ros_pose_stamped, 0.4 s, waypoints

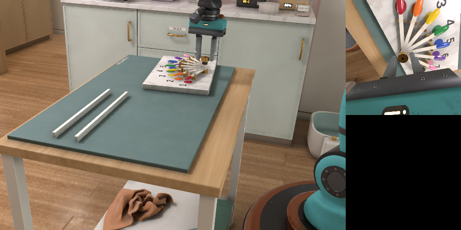R 513 -279 804, 0 1 -100, 100 -3 0, 34. Camera 254 881 1138, 27 -87 -42, -95 -31 4
pose: {position: {x: 0.5127, y: -0.2786, z: 0.8044}, orientation: {x: -0.717, y: -0.697, z: -0.002, w: 0.002}}
gripper: {position: 0.0343}

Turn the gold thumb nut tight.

pose: {position: {x: 0.5129, y: -0.2786, z: 0.8049}, orientation: {x: -0.278, y: -0.961, z: -0.001, w: 0.000}}
